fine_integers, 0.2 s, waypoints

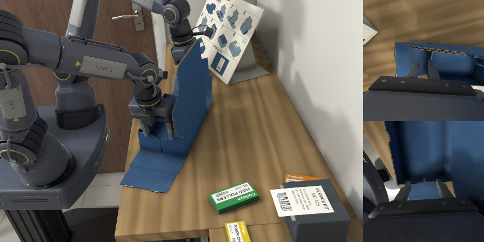R 398 -100 929, 5 18 -98, 96 -26 0, 68. L 489 144 975, 15 -5 -99, -26 -96 1, 23. Base. Camera 563 -882 1507, -10 82 -56, 99 6 -8
39832,-9998,92911,-24000,-18345,-2252,6782,48854,14365,97459,30747,-4119,2502,2335,0,0,0

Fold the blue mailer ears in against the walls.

39762,-10024,91918,-24144,-18426,-2280,6590,49543,22594,98584,30583,-4144,626,5774,16,71,-1
